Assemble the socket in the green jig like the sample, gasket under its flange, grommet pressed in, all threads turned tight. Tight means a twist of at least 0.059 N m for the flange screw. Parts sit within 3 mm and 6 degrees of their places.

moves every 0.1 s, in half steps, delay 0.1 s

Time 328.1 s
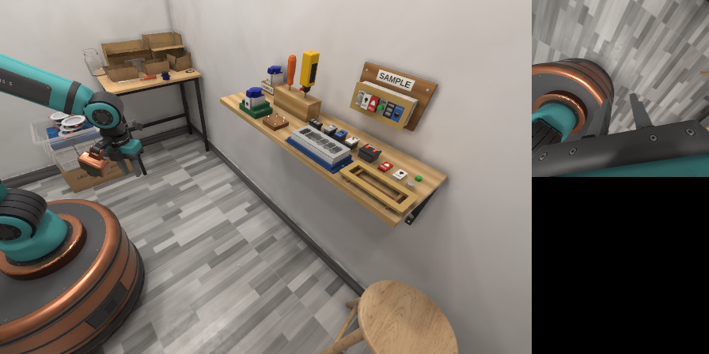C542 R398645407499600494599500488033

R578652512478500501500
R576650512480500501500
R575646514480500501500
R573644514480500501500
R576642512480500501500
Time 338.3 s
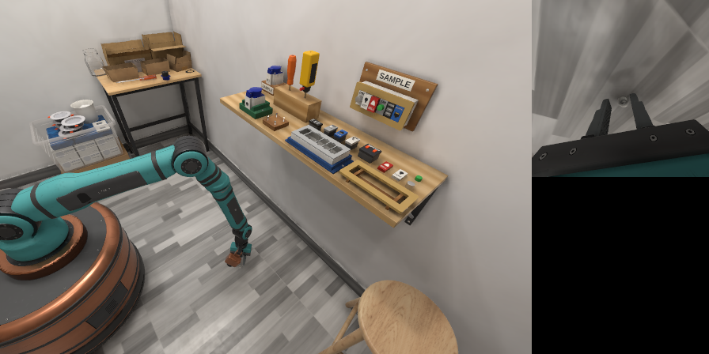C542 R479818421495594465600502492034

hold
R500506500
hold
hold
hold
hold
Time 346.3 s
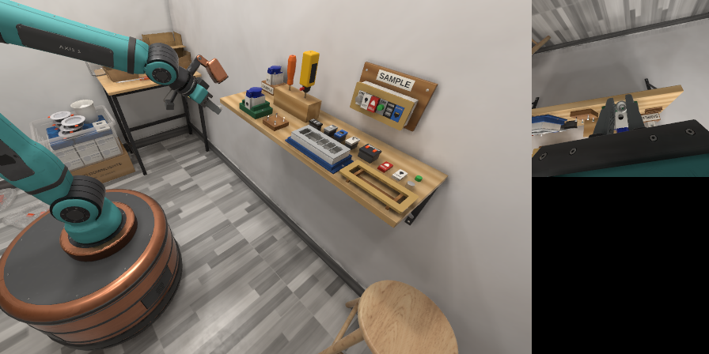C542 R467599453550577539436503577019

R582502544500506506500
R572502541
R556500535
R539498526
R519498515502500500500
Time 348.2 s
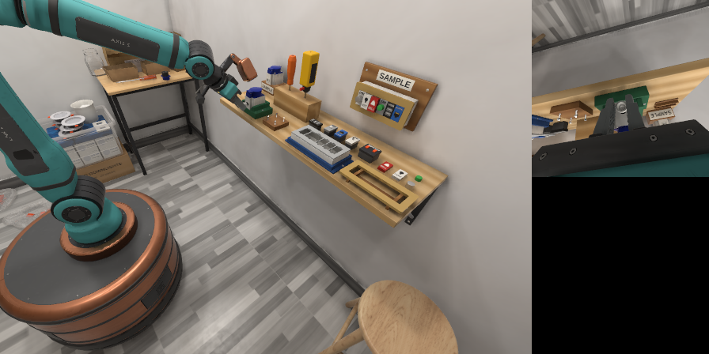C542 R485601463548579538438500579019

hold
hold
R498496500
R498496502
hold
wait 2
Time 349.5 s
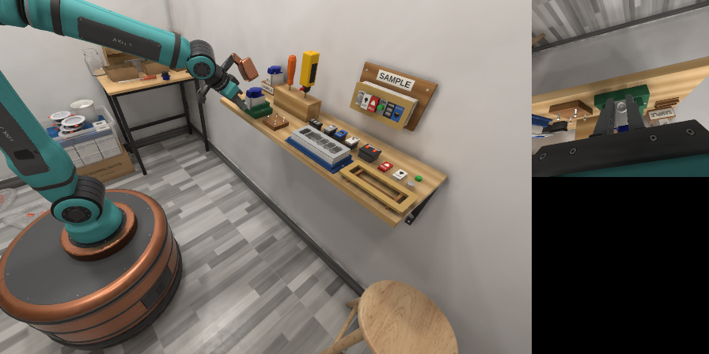C542 R486600463548579538438500579019

hold
R500496500
R502496502
hold
R502498502
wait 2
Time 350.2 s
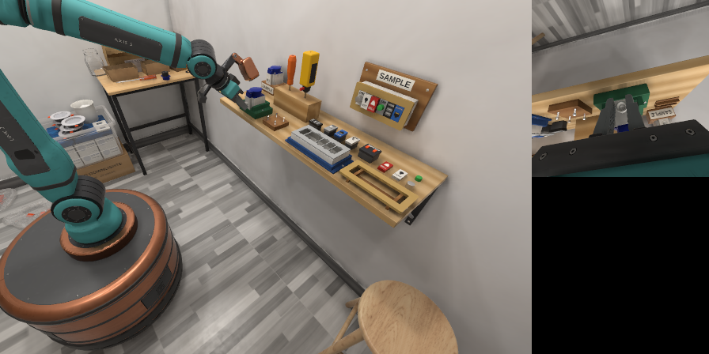C542 R486600464548579538438500579019

hold
R502498502
R504498504
R506498506
R506498506
R506498506
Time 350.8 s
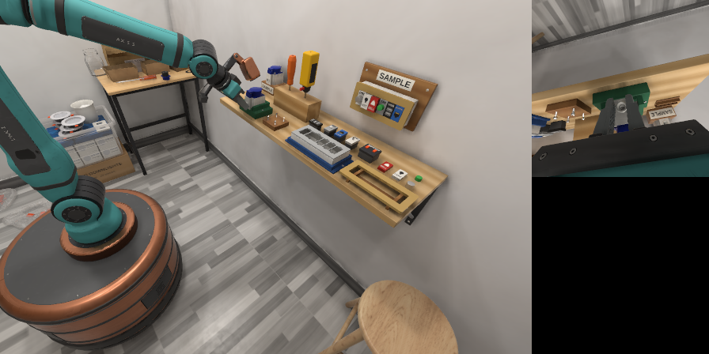C542 R488600465548579538438500579019

R506500506
R508500506
R510502508
hold
hold
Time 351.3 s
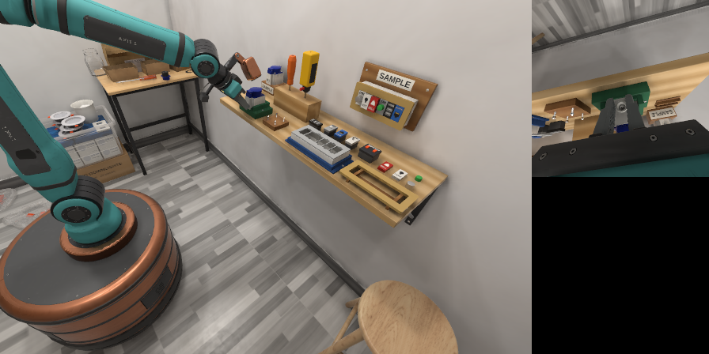C542 R488600465548579538438500579019

hold
R504500504
R500498502
R496496498
R494496496
R494494496
hold
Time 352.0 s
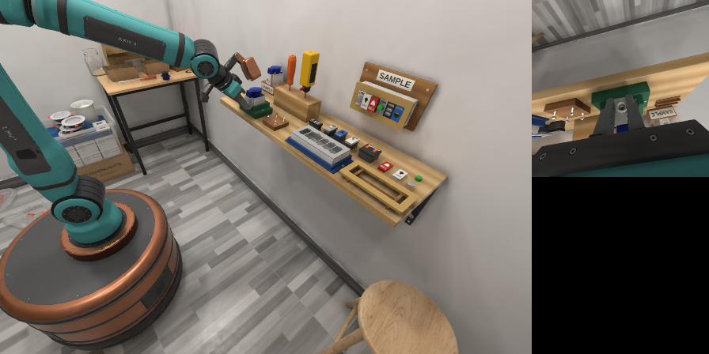C542 R488600465548579538438500579019

hold
R496496498
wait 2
R498498500
R500500500
hold
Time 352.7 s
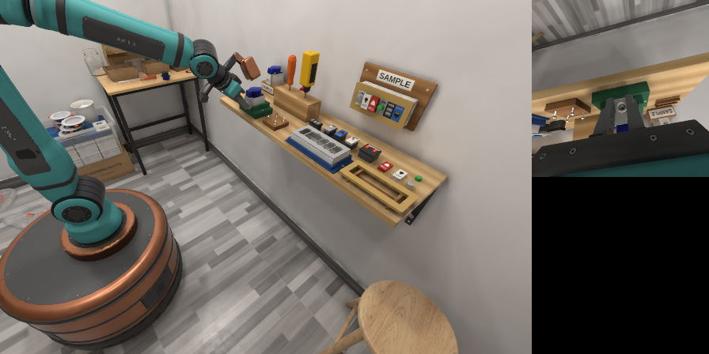C542 R488600465548579538438500579019

hold
hold
R498498500500500500511
hold
hold
hold
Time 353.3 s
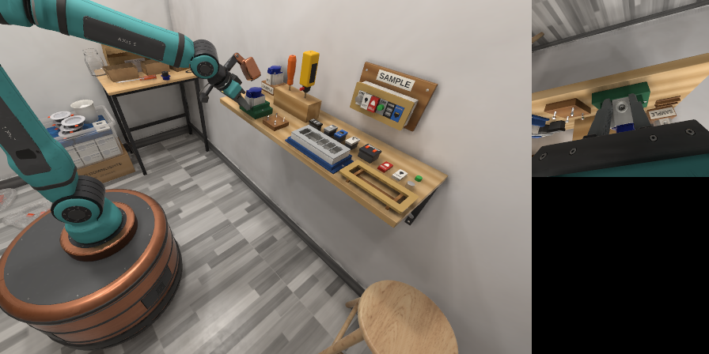C542 R488601465548579538438500579030

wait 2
R481482479502500496500
R470466461504500494500
R493458440511500484500
R537468436517500479496
R591490440521500473500
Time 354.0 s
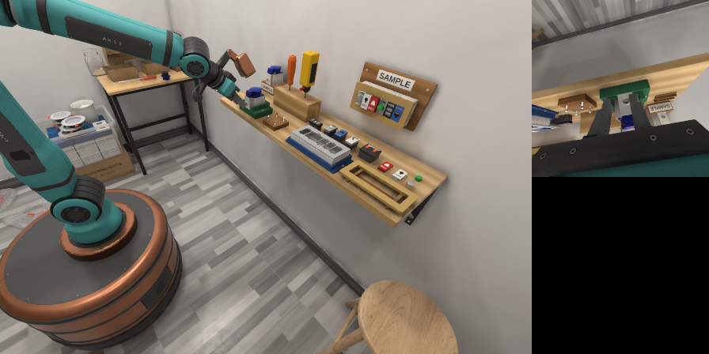C542 R487595457554573542438500578026

R617504450521502473494
R614510459519502477500
R592508470515502481500
R555502481
hold
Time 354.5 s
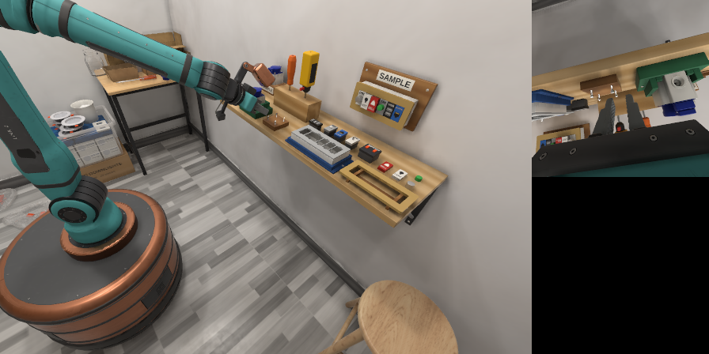C542 R508597448564558550438500579020

hold
hold
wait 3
R502506504
R506512508
R508518508
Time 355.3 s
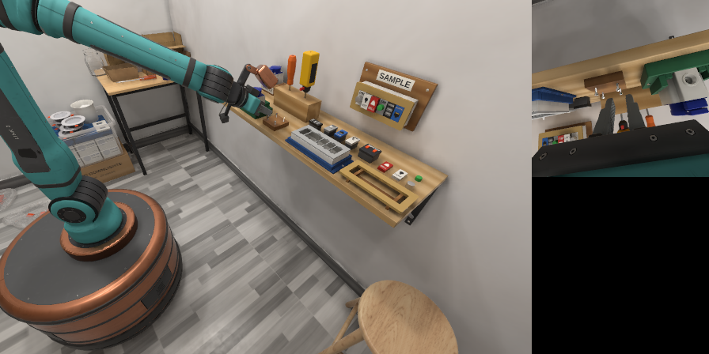C542 R509597448565557550439500579020

R506516506
hold
R498502500
hold
hold
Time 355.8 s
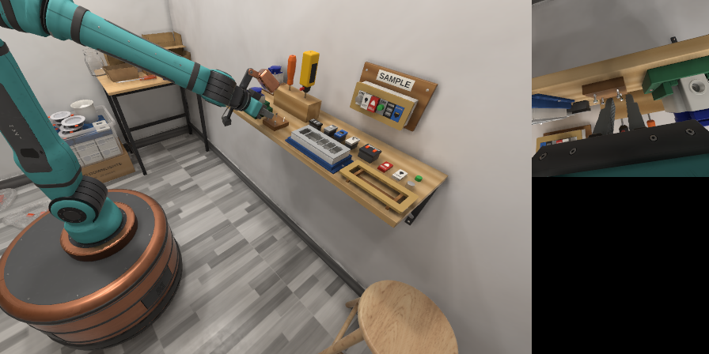C542 R510600449565557550439500579020

hold
R498498500500500498496
hold
R498498500500500500496
R498496500500500500496
R498496500500500500496
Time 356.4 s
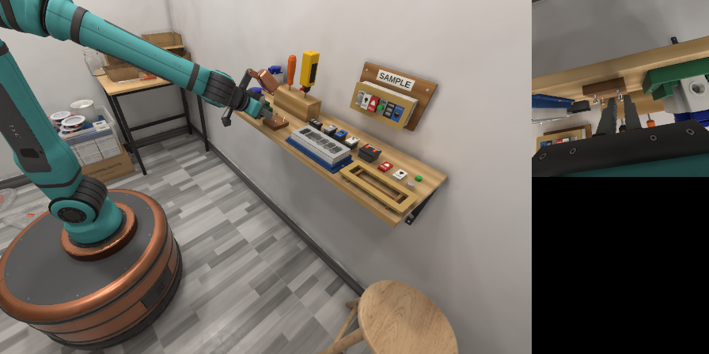C542 R510600449565557550439500579012

hold
R498498500500500500497
hold
hold
hold
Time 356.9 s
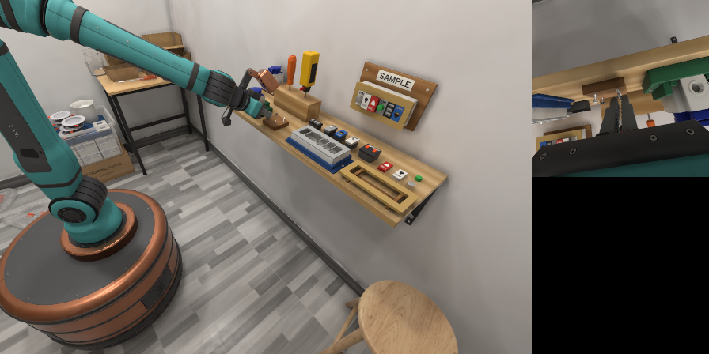C542 R510600449565557550439500579006

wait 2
R498492500
R498486500
R498480500
R498474502
R495454512
R489430525
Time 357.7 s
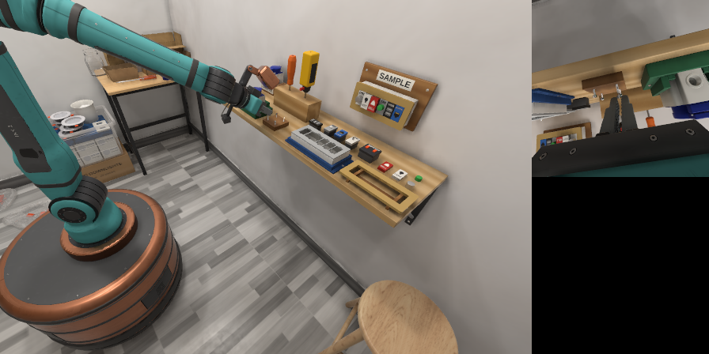C542 R510596449565557550439500579006

R477408557
R464404588
R457408614
R450422622
R455460610
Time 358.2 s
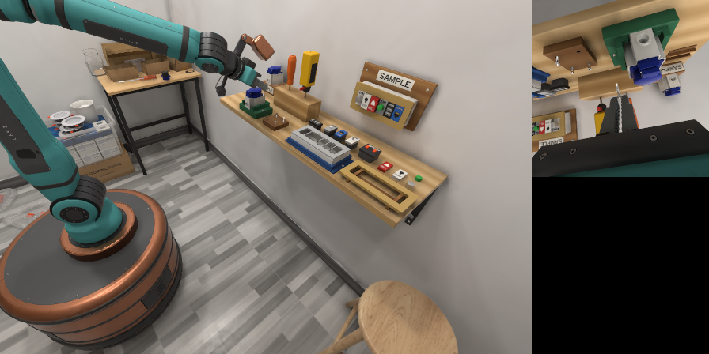C542 R503578468565558550439501579006

R460496588
R473514553502498500500
hold
R496500506
hold
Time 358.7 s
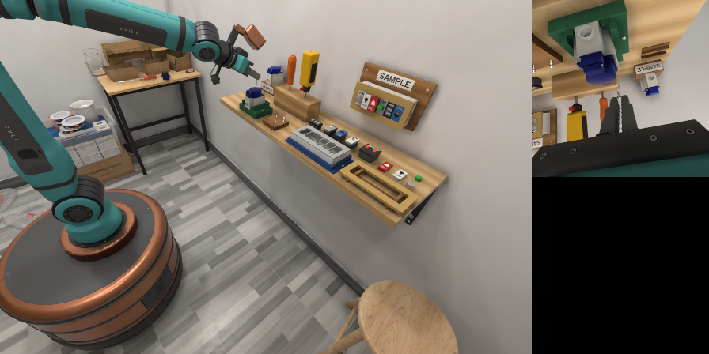C542 R499578479565557550438500579006

R498498500
R498500498
R498508498
R498520498502500498500
R498528498
R498528498
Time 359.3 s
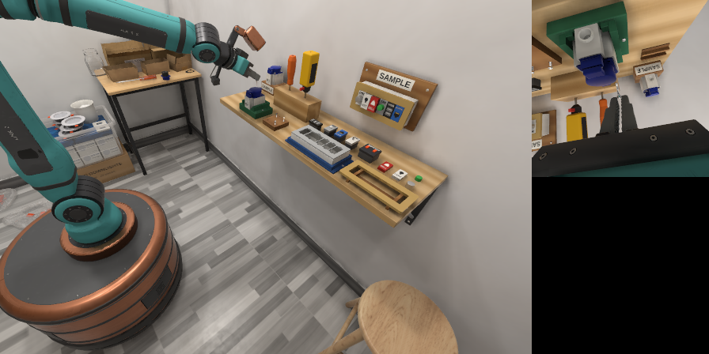C542 R499580479565557551438500579006

R498522500
R498514500
hold
hold
hold
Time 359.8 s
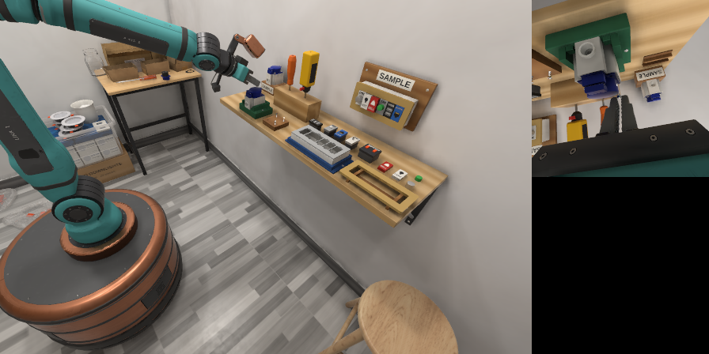C542 R499584479565556551438500579006

R498494500
R498490498
R498492498
R498498498
R498504500
R498504500
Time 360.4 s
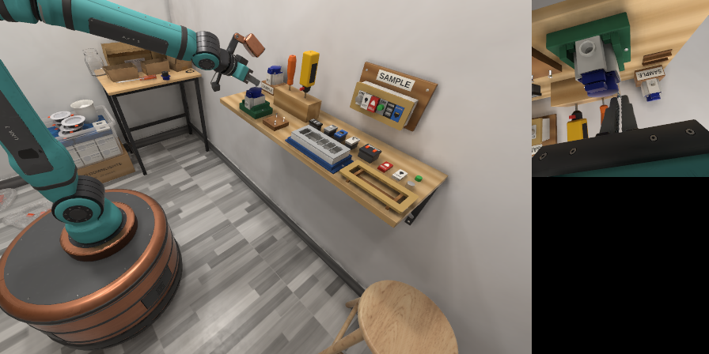C542 R498584479565556551438500579006

R498502500
hold
hold
hold
R498492498
R498490498
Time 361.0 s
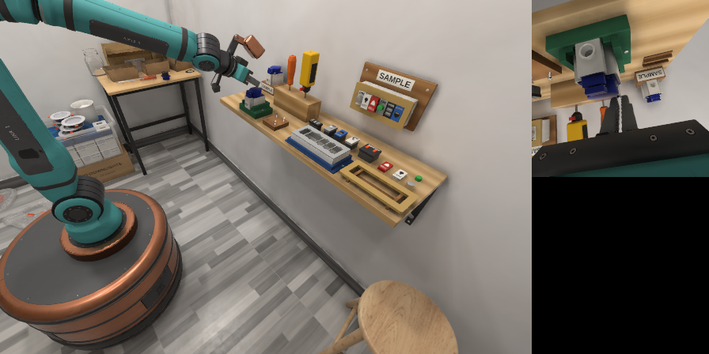C542 R498584479565556551438500579006

hold
R500498500
R500502500
R500504500
R498502500
